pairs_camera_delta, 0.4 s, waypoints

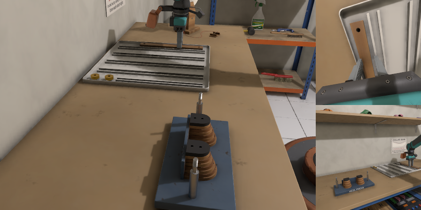R 96 -270 1280, 0 85 52, -16 51 -84, 34. Camera 1213, 1 -87 -48

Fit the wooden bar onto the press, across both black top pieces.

position x=+2 y=-7 z=+4 rotation rx=-2.0 ry=+0.5 rz=+1.1
